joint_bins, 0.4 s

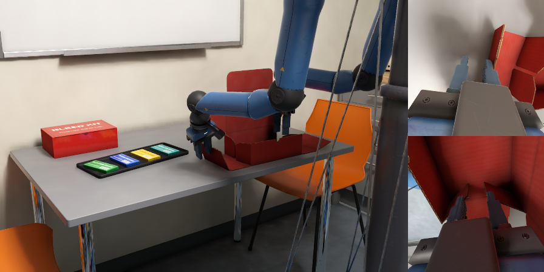R joints -15 8 86 0 -94 -73, 467 -109 816, -1 0 -100, 100 -3 -1, 39. L joints 17 0 85 23 -74 -20, 487 249 786, 31 -30 -90, -3 -95 31, 29. Torso joints 747. Base. Camera -744 1088 1265, 79 -54 -27, -57 -82 0

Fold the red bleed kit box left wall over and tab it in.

128 126 132 128 127 128 106 131 130 119 140 130 121 80 128 128 128 128
